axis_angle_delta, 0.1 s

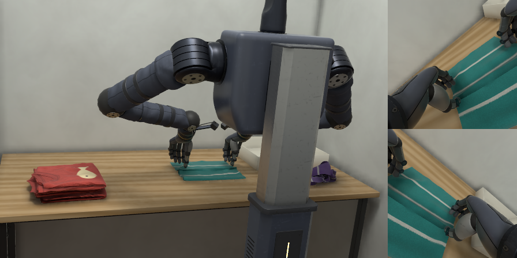R 494 -111 43, 2 4 -100, 100 3 2, 33, tips 15 23 124, 21 70 126, 4 71 125, -13 71 121, -27 75 110. L 493 82 43, 2 -3 -100, -100 4 -3, 34, tips 15 -22 124, 21 -71 125, 4 -71 125, -12 -71 122, -28 -74 110. Base. Camera -1134 630 610, 91 -32 -24, -32 -95 7

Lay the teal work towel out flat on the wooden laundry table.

right position: 2.3 -0.3 1.0; rotation: 0.14 0.99 0.05 0.3; gripper: 2.9; thumb: 0.0 0.2 0.0; index: 0.0 -0.1 0.0; middle: 0.0 -0.1 0.0; ring: 0.0 -0.1 0.0; little: 0.0 -0.2 0.0
left position: 2.4 -0.2 1.0; rotation: -0.04 1.00 -0.04 0.3; gripper: 3.2; thumb: 0.0 -0.1 0.0; index: 0.0 0.1 0.0; middle: 0.0 0.1 0.0; ring: 0.0 0.1 0.0; little: 0.0 0.1 0.0
base: 0.0 0.0 0.0
